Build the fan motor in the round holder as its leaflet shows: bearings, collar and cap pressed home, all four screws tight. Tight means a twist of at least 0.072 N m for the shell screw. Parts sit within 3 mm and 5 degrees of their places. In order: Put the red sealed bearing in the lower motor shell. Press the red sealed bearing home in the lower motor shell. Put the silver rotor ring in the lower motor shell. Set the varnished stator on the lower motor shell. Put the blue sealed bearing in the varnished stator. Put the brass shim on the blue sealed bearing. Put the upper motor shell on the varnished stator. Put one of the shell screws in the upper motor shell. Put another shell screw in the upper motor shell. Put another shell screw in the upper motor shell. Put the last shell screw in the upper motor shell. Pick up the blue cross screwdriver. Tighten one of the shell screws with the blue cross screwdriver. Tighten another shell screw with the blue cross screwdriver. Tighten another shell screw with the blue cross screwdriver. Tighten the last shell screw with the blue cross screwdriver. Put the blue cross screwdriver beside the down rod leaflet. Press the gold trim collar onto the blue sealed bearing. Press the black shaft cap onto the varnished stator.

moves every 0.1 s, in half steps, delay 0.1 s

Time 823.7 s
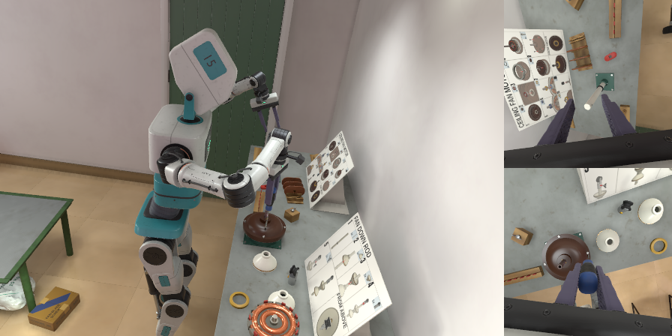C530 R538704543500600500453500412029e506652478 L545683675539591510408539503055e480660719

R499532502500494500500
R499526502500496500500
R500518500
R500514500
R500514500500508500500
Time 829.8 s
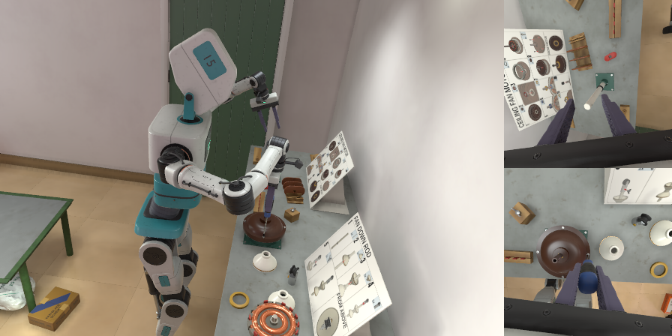C530 R538711544500600500478500403029e507658477 L545683675539591510408539503055e480660719

R501512498500612500500
R499512497500616500500
R499512497500616500500e493492492
R498512499500616500500e494488495
R498512499500616500500e496490498
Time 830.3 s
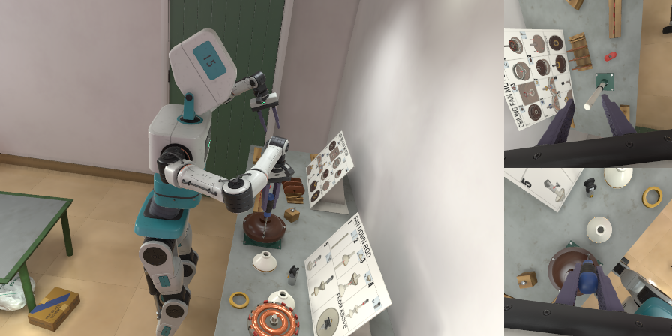C530 R538711544500600500405500469029e506656477 L545683675539591510408539503055e480661719

R498512499500616500500
R498512499502616501500
R498512499502616501500
R498512499502616501500
R498512499500616500500e495488497
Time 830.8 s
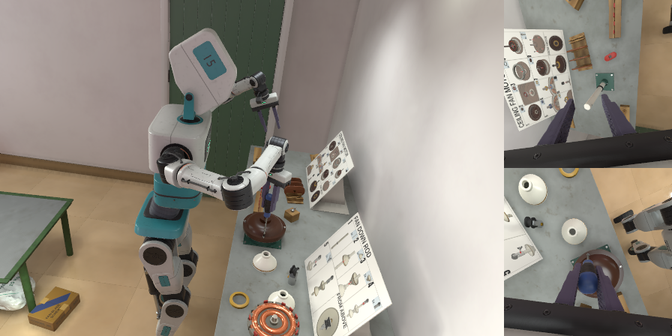C530 R538711544500600500428500569029e505653477 L545683675539591510408539503055e480660719

R500512500500616500500e496484500
R500512500502616501500
R500512500502616501500
R499512502500616500500
R499512502500616500500
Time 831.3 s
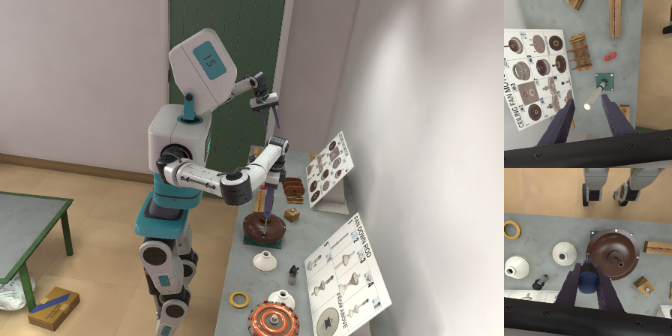C530 R538711544500600500527500596029e504650477 L545683675539591510408539503055e480661719

R500512500502616501500e496488500
R500512500502616501500
R500512500502616501500
R499512502500616500500
R500512500500608500500
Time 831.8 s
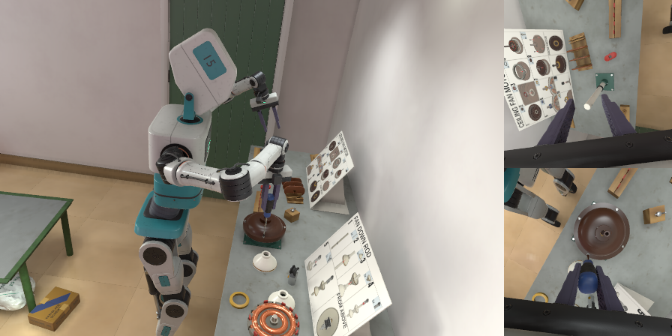C530 R538711544500600500598500522029e504646477 L545683675539591510408539503055e480660719

R500512500502568501500
R500512500502526501500
hold
hold
R500498500
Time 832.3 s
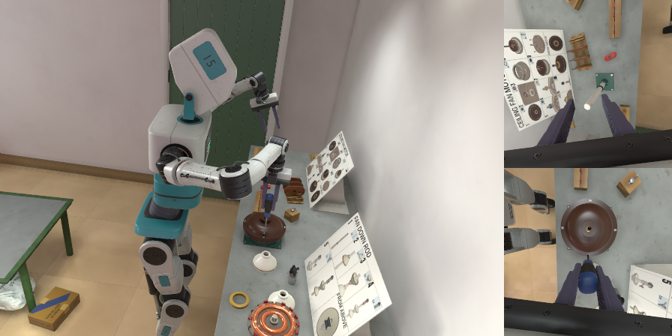C530 R538711544500600499598499481029e503645477 L545683675539591510408539503055e480661719

R500486500502498501500
R500482500502484501500e496488503
R500488500500466500500
R500496500500432500500
R500498500500400500500
